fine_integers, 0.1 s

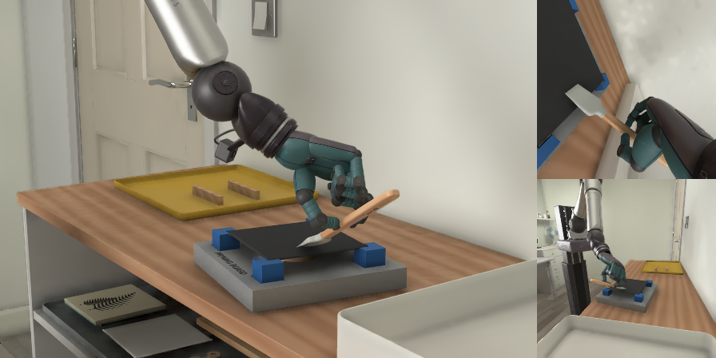R 644 -207 110, 26 -54 -80, 92 38 4, 4, tips 18 33 106, 19 59 109, 6 45 63, -10 43 56, -22 42 51. Base. Camera 455 -1273 419, 8 97 -22, 100 -8 0
64425,-20668,10989,14347,21129,-4220,385,1756,3291,10630,1863,5890,10853,631,4462,6263,-1027,4332,5596,-2204,4196,5095,0,0,0

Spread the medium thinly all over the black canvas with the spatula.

63315,-23309,11018,14319,21111,-4184,0,1809,3698,10423,2009,5087,10364,632,4464,6255,-1038,4356,5571,-2166,4200,5109,-1,-2,0
